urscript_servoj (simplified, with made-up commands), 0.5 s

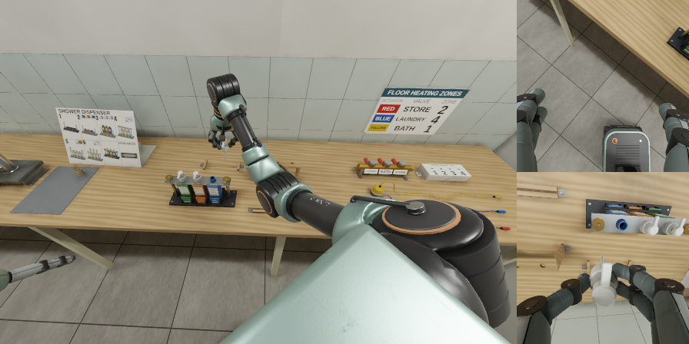R joints 48 4 81 3 -115 -60, 652 -269 1138, 25 -1 -97, 50 86 12, 22, tips 0 -21 144, 12 18 146, -12 18 146. L joints 17 29 126 35 -112 110, 501 302 1124, 42 -5 -91, -2 -100 5, 126, tips 0 75 145, 12 -74 147, -12 -74 147. Torso joints 833. Base. Head -35 47. Camera 119 -45 1595, 55 -39 -73, -58 -82 0
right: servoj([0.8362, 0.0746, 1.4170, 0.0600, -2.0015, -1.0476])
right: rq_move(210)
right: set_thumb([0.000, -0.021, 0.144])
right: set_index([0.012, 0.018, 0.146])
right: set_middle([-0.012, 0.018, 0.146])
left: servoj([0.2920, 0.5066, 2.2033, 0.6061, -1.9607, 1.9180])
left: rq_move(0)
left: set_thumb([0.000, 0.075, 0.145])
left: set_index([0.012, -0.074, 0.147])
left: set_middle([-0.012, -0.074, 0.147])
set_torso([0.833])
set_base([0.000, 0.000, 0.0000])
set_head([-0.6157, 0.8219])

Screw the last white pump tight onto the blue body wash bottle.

right: servoj([1.0710, -0.0599, 0.8983, -0.0340, -1.9627, -0.9939])
right: rq_move(240)
right: set_thumb([0.000, -0.002, 0.137])
right: set_index([0.012, 0.002, 0.140])
right: set_middle([-0.012, 0.003, 0.140])
left: servoj([0.2898, 0.5119, 2.2063, 0.6124, -1.9584, 1.9226])
set_base([0.000, 0.000, -0.0003])
